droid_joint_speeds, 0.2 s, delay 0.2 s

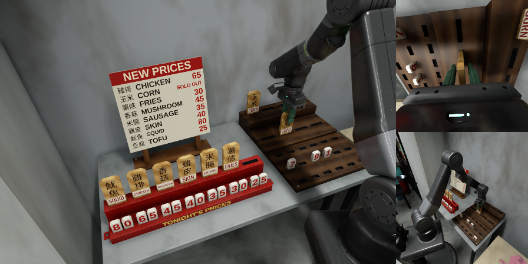R joints -17 44 84 0 52 -94, 575 93 77, 0 0 -100, 93 36 0, 28. Torso joints 490. Base. Camera -294 399 685, 79 5 -61, 3 -100 -5

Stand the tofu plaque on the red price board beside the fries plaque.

[0.00, 0.00, 0.00, 0.00, 0.00, 0.00, 1.00, 0.000, 0.000, 0.000, 0.00]
